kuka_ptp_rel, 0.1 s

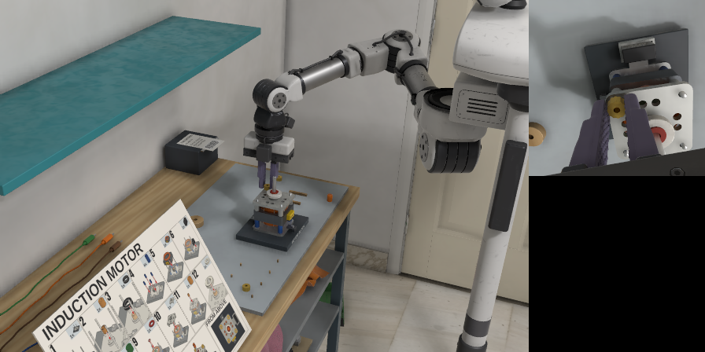R joints 64 106 -93 122 102 -79 143, 649 -20 940, 1 1 -100, -100 -5 -1, 16. Torso joints 645. Base. Camera 102 1380 1733, 33 -83 -46, -92 -38 2

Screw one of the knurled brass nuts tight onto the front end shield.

PTP_REL {A1 -0.11, A2 0.30, A3 -0.21, A4 -0.10, A5 0.29, A6 0.16, A7 6.49}
GRIP(30.9)
